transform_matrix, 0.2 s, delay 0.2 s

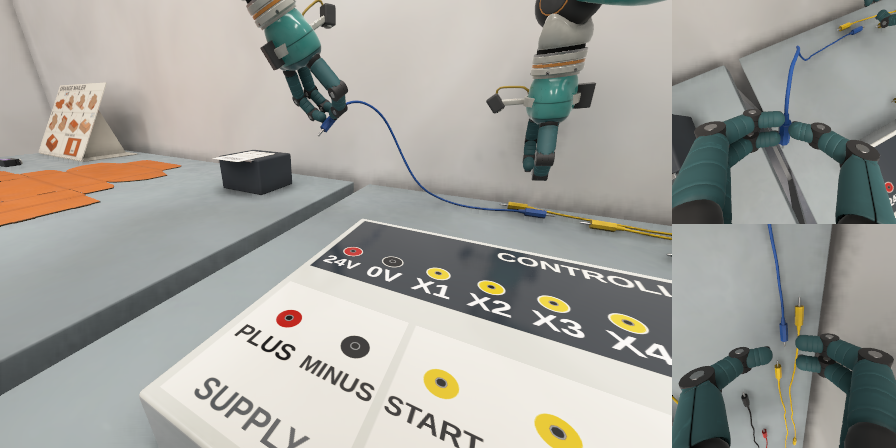R 653 -328 874, 9 -15 -99, 87 -46 15, 22, tips 0 -20 129, 12 19 130, -12 19 130. L 678 6 961, 27 -47 -84, -85 -53 2, 5, tips 0 13 131, 12 -8 131, -12 -11 131. Base. Head 0 23. Camera 193 0 983, 92 0 -39, 0 -100 0
right matrix: 0.479 0.873 0.087 0.653 0.873 -0.464 -0.148 -0.328 -0.088 0.147 -0.985 0.874; gripper: 0.022; thumb: 0.000 -0.020 0.129; index: 0.012 0.019 0.130; middle: -0.012 0.019 0.130
left matrix: 0.449 -0.851 0.274 0.678 -0.710 -0.525 -0.469 0.006 0.543 0.016 -0.840 0.961; gripper: 0.005; thumb: 0.000 0.013 0.131; index: 0.012 -0.008 0.131; middle: -0.012 -0.011 0.131
base: 0.000 0.000 0.000
head: 0.001 0.401

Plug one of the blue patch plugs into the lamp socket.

right matrix: 0.492 0.870 0.043 0.665 0.849 -0.468 -0.245 -0.319 -0.193 0.157 -0.969 0.827
left matrix: 0.449 -0.851 0.273 0.678 -0.710 -0.525 -0.470 0.006 0.543 0.017 -0.839 0.961; gripper: 0.000; thumb: 0.000 -0.006 0.115; index: 0.012 0.005 0.124; middle: -0.012 0.007 0.120
